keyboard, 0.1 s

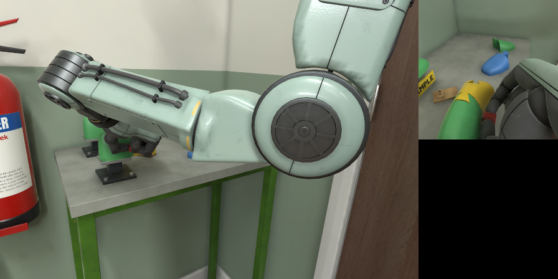R -180 212 587, -30 82 48, 85 -1 53, 3, tips 22 40 129, 24 69 131, 8 54 76, -13 52 68. Base. Camera 280, 1 29 96, 100 -4 0

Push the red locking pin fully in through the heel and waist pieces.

> d1 s1 x3 thumb 0 -3 2 index -1 2 1
